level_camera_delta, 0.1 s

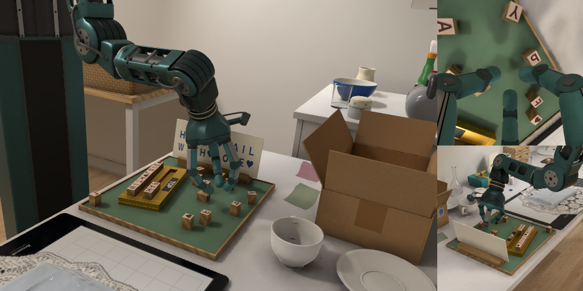R 25 338 684, 26 95 -16, -6 -15 -99, 25, tips 0 -21 153, 18 10 152, -18 10 152. Base. Camera 399, 3 35 94, 100 -8 0

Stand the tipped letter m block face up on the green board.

R489501509518500529501t500500500i500500500m500500500 B500500500
